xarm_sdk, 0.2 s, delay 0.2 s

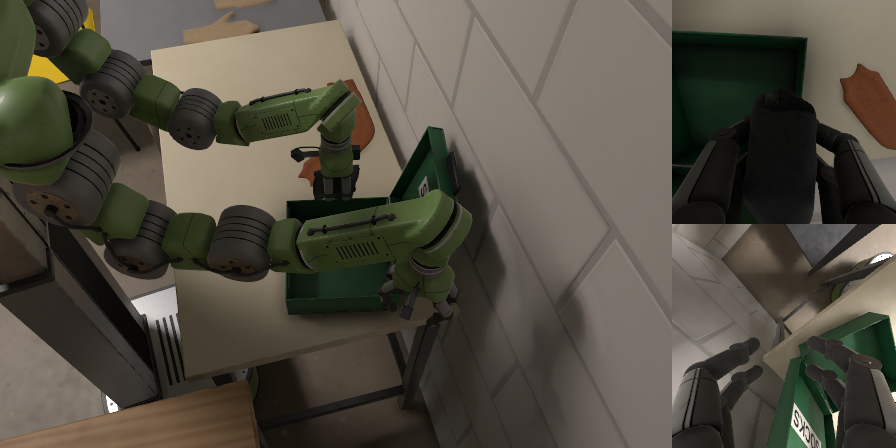R 537 -451 236, 0 0 -100, -71 71 0, 52, tips 18 -34 146, 18 34 147, -18 34 146, -18 -34 146. L 524 -98 144, 0 1 -100, 30 95 1, 12, tips 19 14 147, 18 -15 147, -18 -15 147, -18 10 148. Base. Camera 263 -800 1119, 19 52 -83, 93 -36 -1
right.set_servo_cartesian([536.7, -451.3, 235.7, 179.8, 0.0, -134.9])
right.set_gripper_position(352)
right.move_thumb(18.4, -34.0, 146.4)
right.move_index(18.4, 34.2, 146.6)
right.move_middle(-18.4, 33.7, 146.1)
right.move_ring(-18.4, -34.2, 146.5)
left.set_servo_cartesian([523.7, -98.1, 143.7, 179.7, -0.2, 162.5])
left.set_gripper_position(83)
left.move_thumb(18.7, 13.7, 147.1)
left.move_index(18.4, -14.6, 147.0)
left.move_middle(-18.4, -14.7, 146.6)
left.move_ring(-18.4, 9.9, 147.5)
base.move(0.0, 0.0, 0.0)

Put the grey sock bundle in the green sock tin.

right.set_servo_cartesian([536.5, -451.1, 235.7, 179.8, -0.1, -134.9])
right.set_gripper_position(351)
right.move_thumb(18.4, -34.2, 146.4)
right.move_index(18.4, 34.1, 146.6)
right.move_middle(-18.4, 34.0, 146.2)
right.move_ring(-18.4, -34.0, 146.5)
left.set_servo_cartesian([513.4, -146.8, 104.9, 180.2, 0.2, 161.1])
left.set_gripper_position(3)
left.move_thumb(18.3, 1.2, 142.3)
left.move_index(18.4, 3.4, 139.2)
left.move_middle(-18.4, 1.4, 140.5)
left.move_ring(-18.4, -8.2, 139.1)
base.move(0.1, -0.1, 0.0)
